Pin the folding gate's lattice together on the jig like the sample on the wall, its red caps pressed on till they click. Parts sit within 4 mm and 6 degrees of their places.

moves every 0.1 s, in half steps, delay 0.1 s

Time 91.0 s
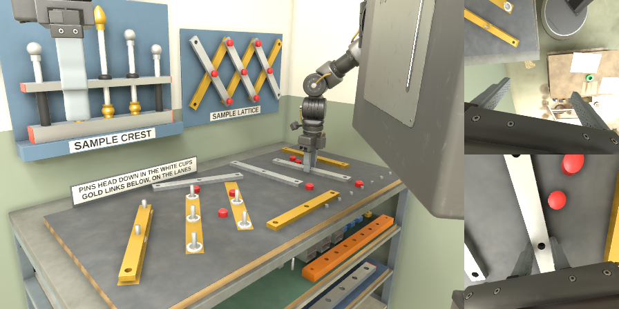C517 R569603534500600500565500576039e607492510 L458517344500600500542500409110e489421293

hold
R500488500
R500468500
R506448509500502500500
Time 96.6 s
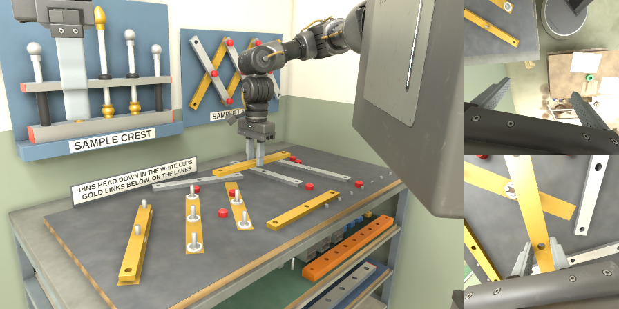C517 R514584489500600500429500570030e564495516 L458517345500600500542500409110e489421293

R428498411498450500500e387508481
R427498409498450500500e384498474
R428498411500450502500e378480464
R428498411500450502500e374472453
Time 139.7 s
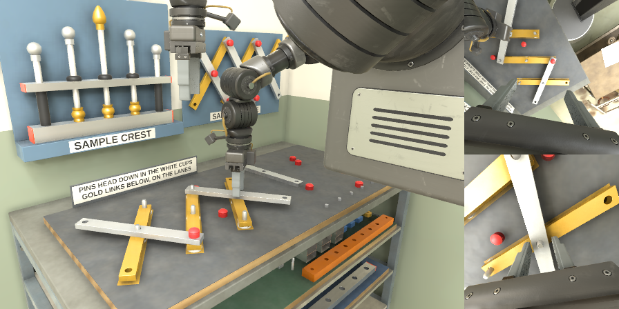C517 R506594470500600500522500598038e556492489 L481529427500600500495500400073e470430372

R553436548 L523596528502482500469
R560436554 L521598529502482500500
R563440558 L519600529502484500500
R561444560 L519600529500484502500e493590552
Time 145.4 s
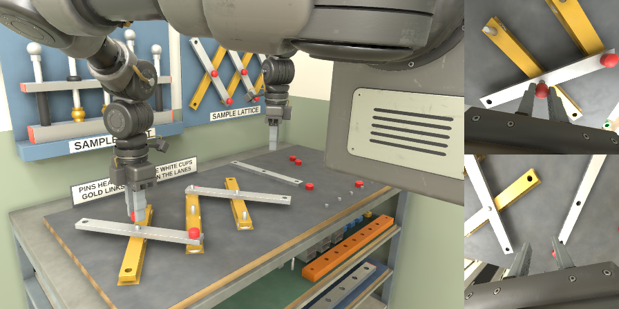C517 R531571494500600500522500598038e586475503 L449591418500600500567500426023e441488368

L500524500
L500522500
L502522500
L502522500
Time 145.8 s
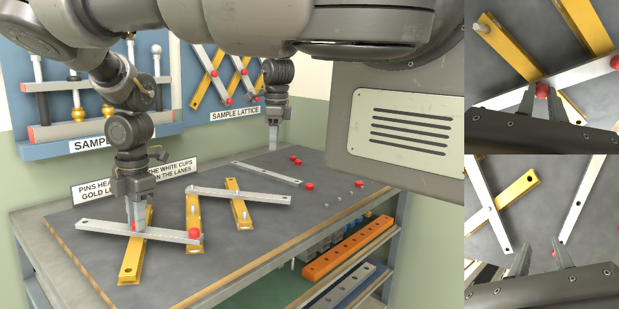C517 R531571494500600500522500598038e586475503 L450595418499600500567501426023e442490368

L500524500
L500526500
hold
hold
R517502505500508500497 L500514498
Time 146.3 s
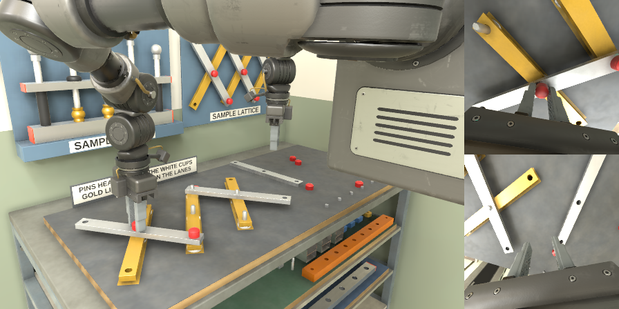C517 R532571493500600500522500598038e585476503 L450595418499600501567501426023e442491369

R542504507500518500500 L500504498500500498510
R568510508500528500500 L500502500
R585514508500534500500e578506517 L502498498
R598520505500538500500e588512515 L503478491
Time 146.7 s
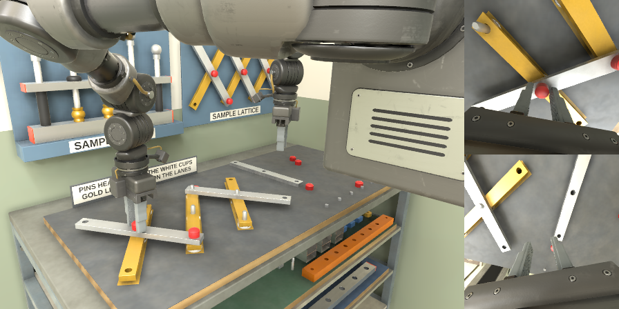C517 R542572495500600501536500593035e598477507 L449596418500600500567500426033e442491368

R605526506500540500500e595518512 L502458479500500500500
R605532506498540500500e596526506 L503444459
R601534507498540500500 L504438438
R599534507500540498500 L506434428
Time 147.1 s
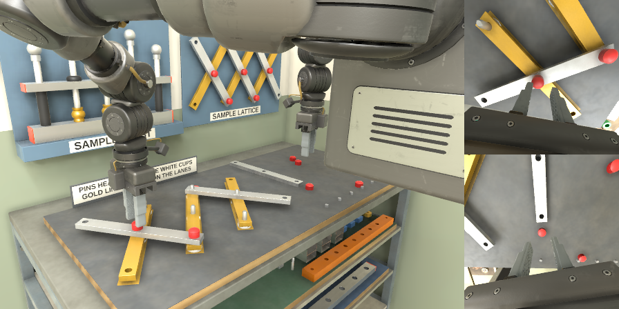C517 R563578497499600500560500580035e618481508 L450587412500600500567501426033e438483360

R603534507500540498500 L505430424e478438431
R605532506500540500500 L505438426e482448434
R603528508500542500500 L506450430
R595522508500538500500 L507470444
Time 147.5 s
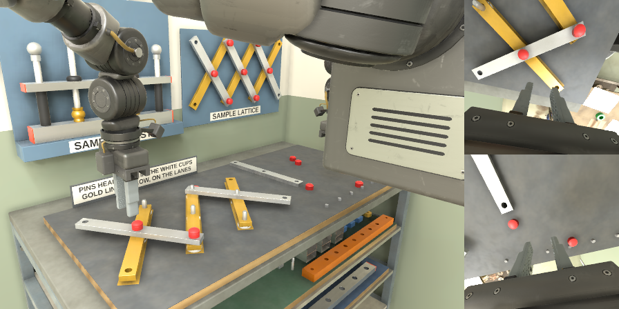C517 R583585499500600500581500559035e639486505 L451574397500600501567501426033e434473346

R582518506500532500500 L503484459
R560514504502524500500 L500496478
R539512503500516498500
R519508503500508498500e521512490
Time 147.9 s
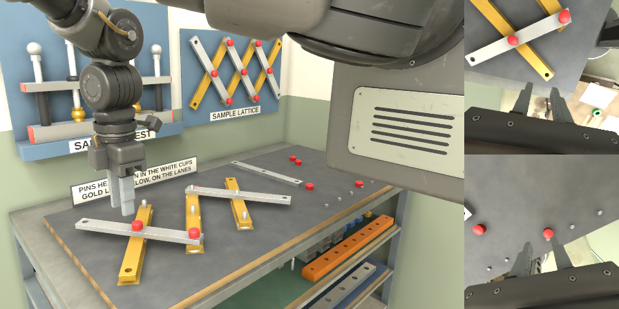C517 R599588500500600500591500541035e652489501 L452571390500600501567501426033e432471341

R507504503e508508497
hold
R500498500
hold
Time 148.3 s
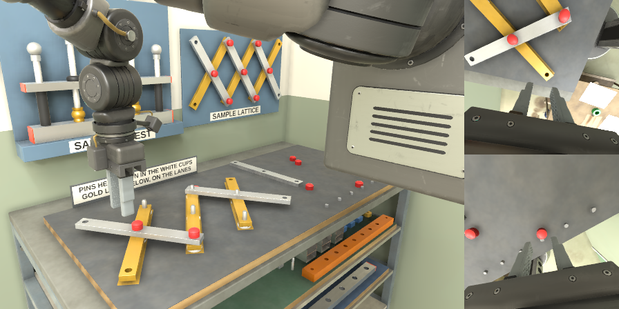C517 R600589500500600500592500538035e653490500 L452571390500600500567500426033e433471341

R500514498
R500540500
R502556500
R500556500
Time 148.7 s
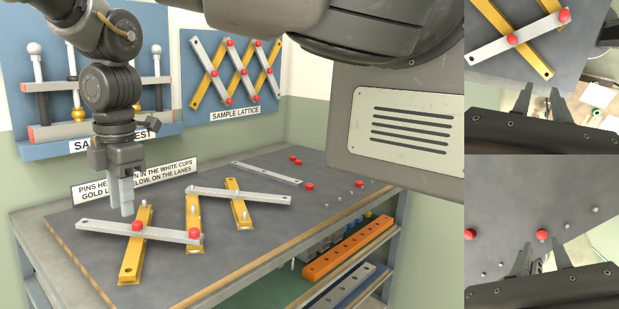C517 R601594500501600500592499539035e651493501 L452571390500600500567500426033e433471341

R500544500
R500530500
R500514498
R500504500
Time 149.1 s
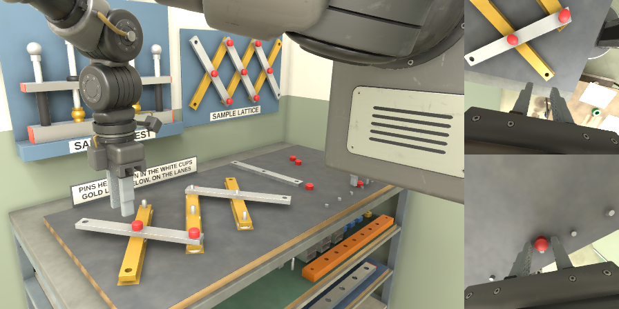C517 R601602500500600500592500539035e649496502 L452571390500600500567500426033e433471341

hold
R500500500
R500500500500500500465
hold
hold
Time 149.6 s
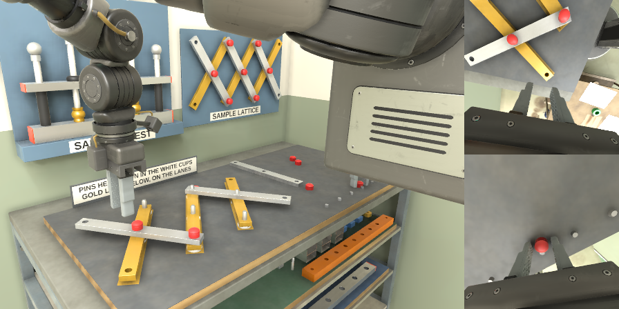C517 R601603500500600500592500539031e649496502 L452571390500600500567500426033e433471341

hold
hold
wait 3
R500478498
R495454497
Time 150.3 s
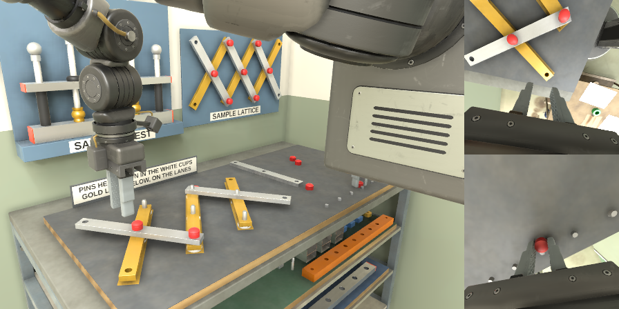C517 R601602500500600500592499539023e649495502 L452571390500600500567500426033e433471341

R474436492
R451432484
R423448475500500500500e431476526
R403468470e400478534
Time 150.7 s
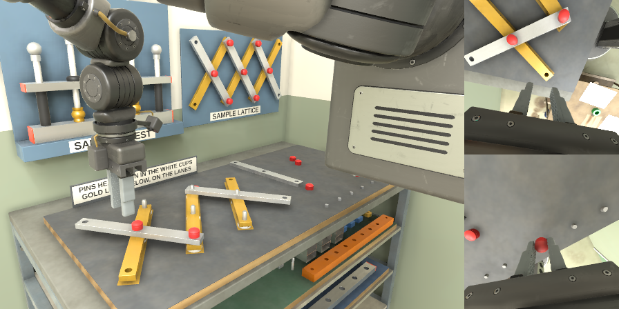C517 R594590498500600501592500538023e644490504 L452571390500600500567500426033e433471341

R393484466
R393494466
R390496464
R392498464
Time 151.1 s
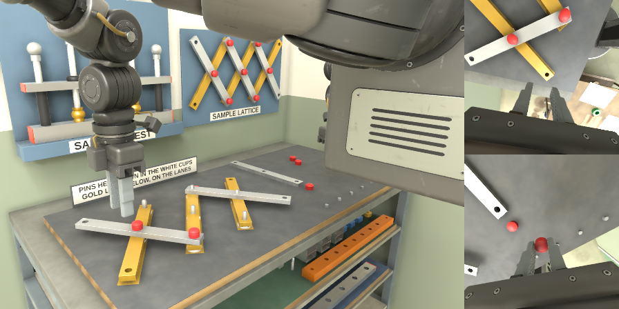C517 R572587491500600501592499538023e619489509 L452571390500600500567500426033e433471341

R392496464
R393496466
R393496466e386496485
R393498466e387496479
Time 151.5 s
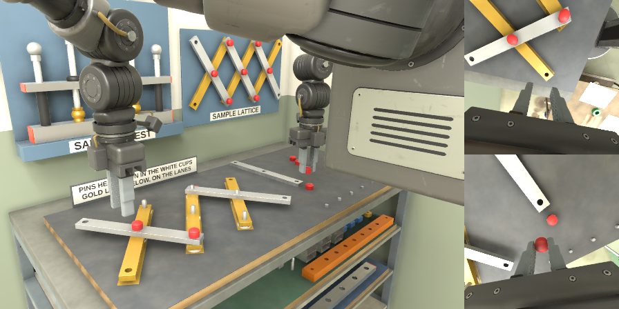C517 R550586483500600500592500538023e595489507 L452571390500600500567500426033e433471341

R393496466
R393496466
R393498466
R393498466
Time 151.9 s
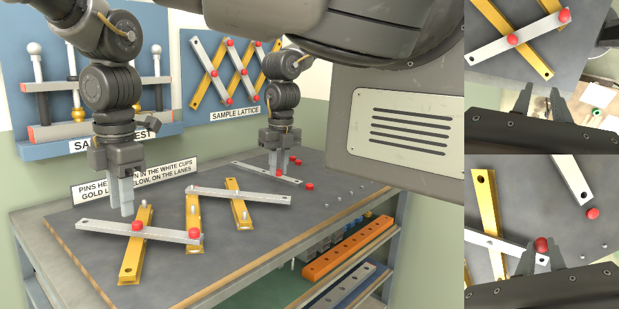C517 R528586476500600500592500538023e573490500 L452571390500600500567500426033e433471341

R403498468
R416498472
R437498478
R457498485
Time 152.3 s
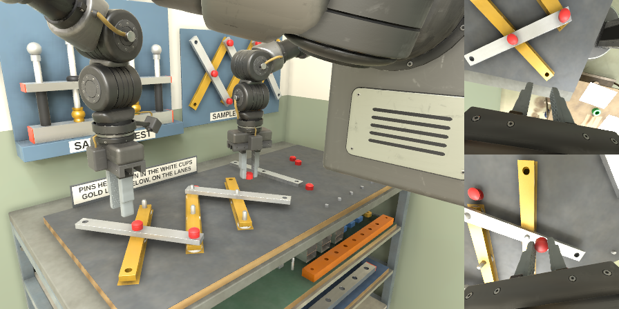C517 R509585470500600500592500538023e558491490 L452571390500600500567500426033e433471341

R479500494
hold
hold
hold
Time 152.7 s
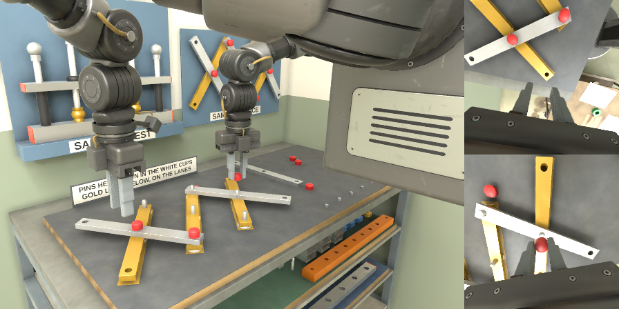C517 R504585468500600500592500538023e556491489 L452571390500600500567500426033e433471341

hold
R500520500
R502540500e495518495
R502542500e495524495
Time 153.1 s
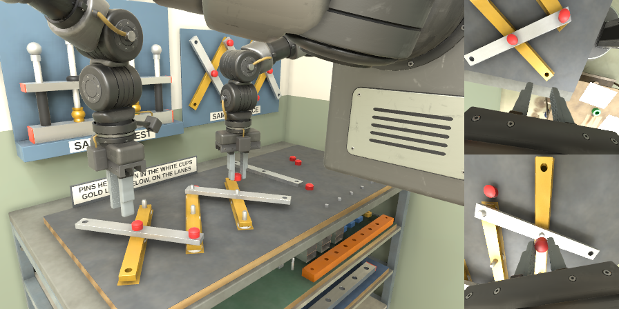C517 R505588468500600500592500538023e555493488 L452571390500600500567500426033e433471341

R500530500e497518496
R500524500
R500522500
R500522500
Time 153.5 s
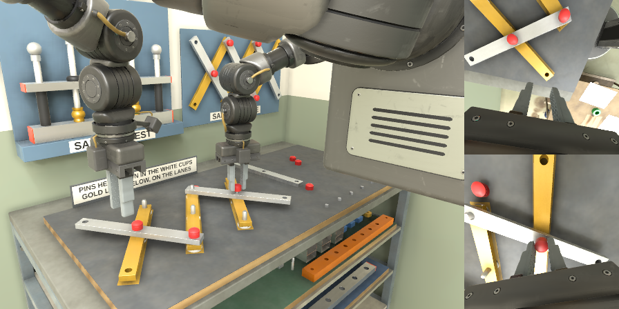C517 R505594468500600500592500539023e554497487 L452571390500600500567500426033e433471341

R500522500
R502526500
hold
hold
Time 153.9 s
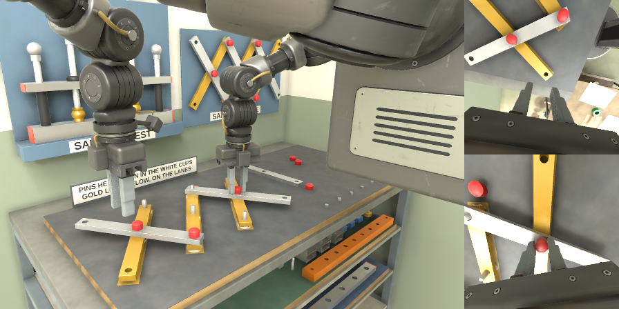C517 R505595468499600501592500538023e554497487 L453571390500600500567501426033e433471341

R500514500
R500504500498500498510
R500502500
R502502500500500500500
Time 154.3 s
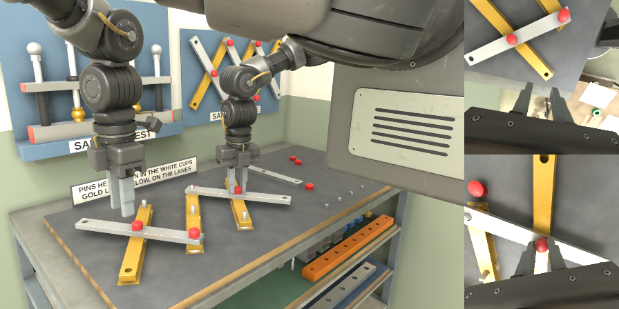C517 R505595468500600500592500538023e554497487 L452571390500600500567500426033e433471341

R502500500
R502494500
R504480510500498500500
R510464525500496500500
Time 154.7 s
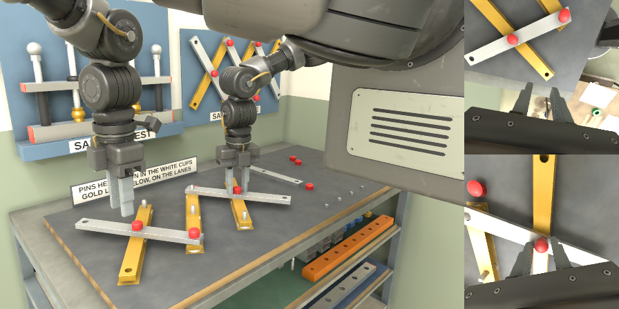C517 R505595468500600500592500539033e555496488 L452571390500600500567500426033e433471341

R521462553500490500500
R533470575500482500510
R543482594500478500500
R546492602500478500500
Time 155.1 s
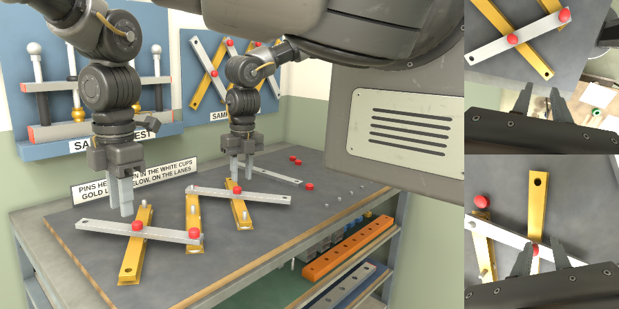C517 R510588480500600501588500547033e564490494 L452571390500600500567500426033e433471341

R546498604500478500500e550484530
R544498604500478500500e545484525
R544500604500476500500e540490521
R544502602500478500500e533494517
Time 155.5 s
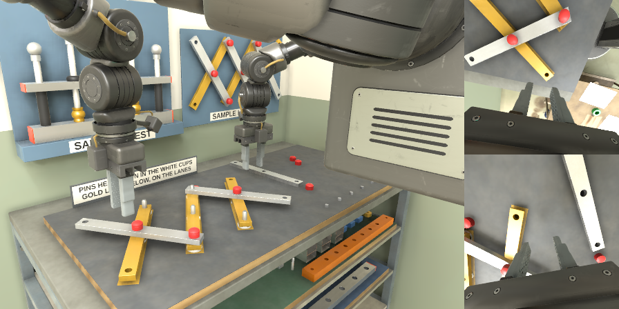C517 R519587502500600500580500560043e573488500 L452571390500600500567500426033e433471341

R541502594500480500500
R534502581500482500500
R527506560502486500500
R517508540502490500500
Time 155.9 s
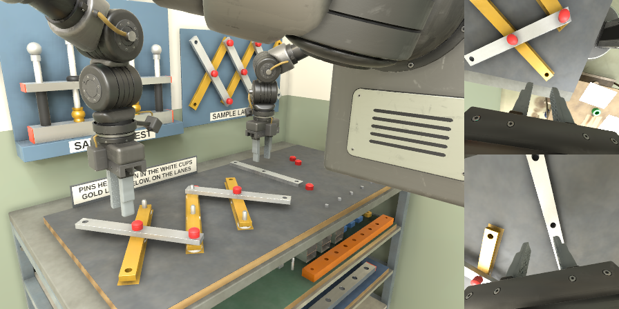C517 R527588521500600500570500571043e577488501 L452571390500600500567500426033e433471341

R509506519
hold
hold
R500500500
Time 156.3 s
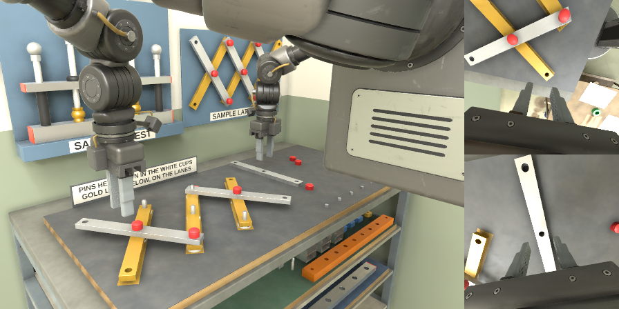C517 R528589524500600500568500573043e577488501 L452571390500600500567500426033e433471341

hold
R500514500
R500540498
R500558498
R500560498e493556493
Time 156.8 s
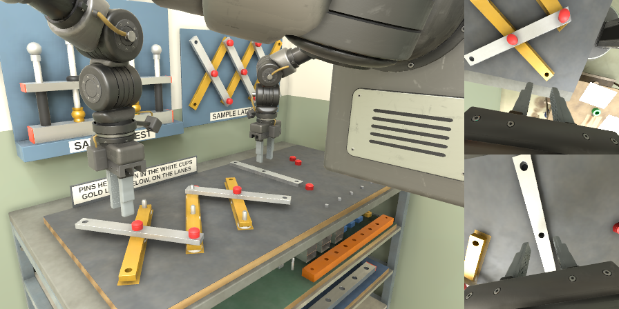C517 R528594524500600500568500573043e576493501 L452571390500600500567500426033e433471341

R500546500e493546495
R502530500e495528497
R500514500e499508496
R500504500
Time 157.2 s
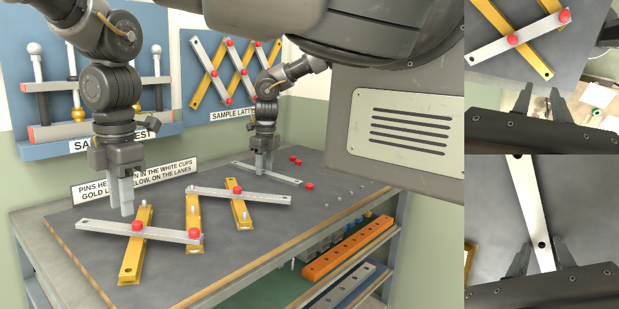C517 R528603524500600500568500573043e575500500 L452571390500600500567500426033e433471341

hold
hold
R500500500500500500460
R500500500500500500460
R500500500500500500460
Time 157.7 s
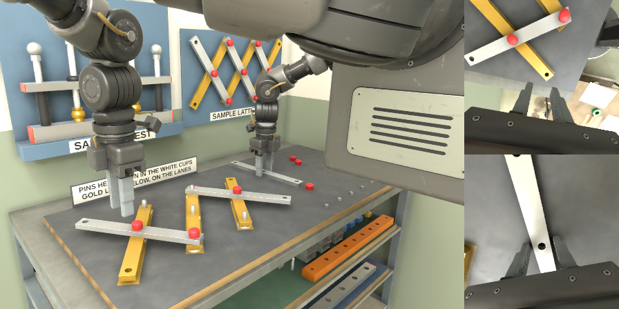C517 R528603524500600500568500573042e575500499 L452571390500600500567500426033e433471341

R500500500500500500464
hold
hold
hold
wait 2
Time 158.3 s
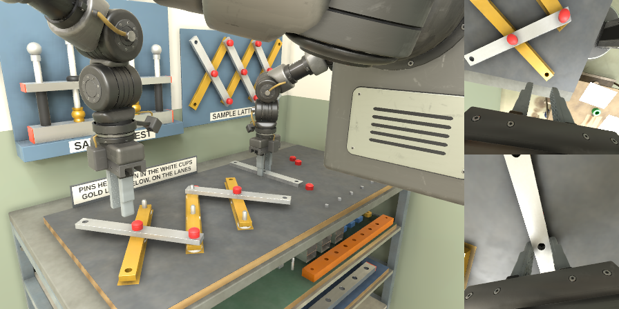C517 R528603524500600500568500573030e575500499 L452571390500600500567500426033e433471341

hold
R500476498
R500450498
R492424489500498500500
R485414474500496500500
